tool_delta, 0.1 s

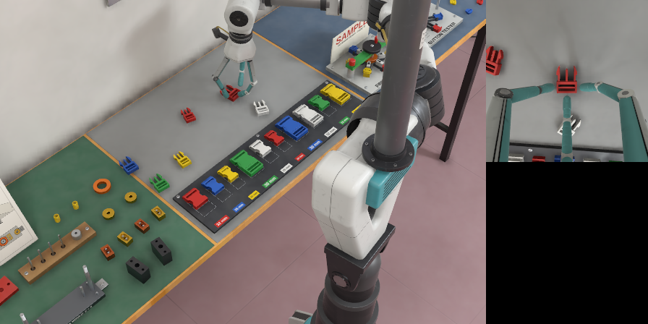R -33 1335 1411, -5 100 5, 93 3 36, 36, tips 0 -33 200, 29 17 200, -5 3 199. Camera 1362, -1 76 65, 100 1 0

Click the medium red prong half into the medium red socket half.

R499500510501499500501t500500500i500500500m500500500
